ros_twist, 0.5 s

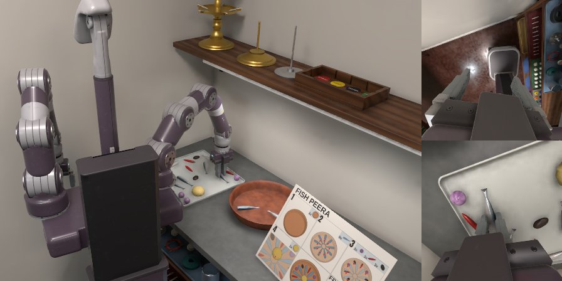R 293 -575 20, 0 1 -100, -4 100 1, 19. L 293 128 137, -1 0 -100, -26 -97 0, 94. Base. Camera -1173 246 1118, 78 -40 -48, -45 -89 3

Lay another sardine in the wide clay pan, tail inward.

right_twist: {linear: {x: -0.005, y: -0.001, z: 0.039}, angular: {x: -0.02, y: -0.01, z: 0.00}}
right_gripper: {position: 0.017}
left_twist: {linear: {x: 0.000, y: 0.000, z: 0.000}, angular: {x: 0.00, y: 0.00, z: 0.00}}
left_gripper: {position: 0.094}
cmd_vel: {linear: {x: 0.000, y: 0.000}, angular: {z: 0.000}}
